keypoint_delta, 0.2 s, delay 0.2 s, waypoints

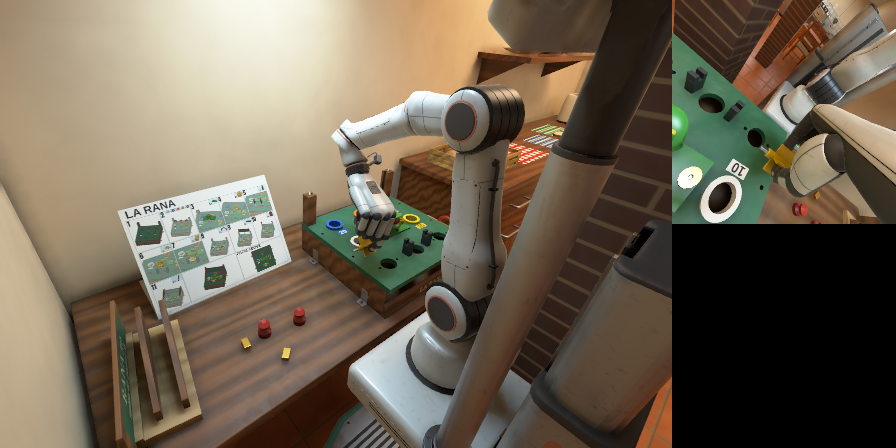R 118 531 773, -13 99 -9, 62 1 -79, 5, tips 22 46 175, 23 83 177, 9 63 89, -15 60 80, -31 60 72. Base. Camera 705, 3 52 85, 100 -5 0

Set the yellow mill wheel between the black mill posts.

R586480539511500498505500506t502521494i503480493m500500500r500500500l501499501 B500500501
